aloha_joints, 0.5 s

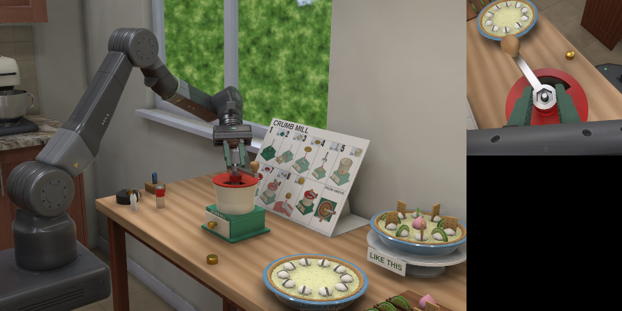R joints -12 50 67 -33 97 -42, 592 -70 1065, -37 -63 -68, -87 50 0, 29. Torso joints 502. Base. Camera -329 -1253 1500, 59 76 -26, 79 -61 0
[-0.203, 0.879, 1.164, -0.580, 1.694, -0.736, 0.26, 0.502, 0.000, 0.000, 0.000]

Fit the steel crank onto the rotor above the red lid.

[-0.202, 0.895, 1.178, -0.577, 1.668, -0.719, 0.00, 0.502, 0.000, 0.000, 0.000]
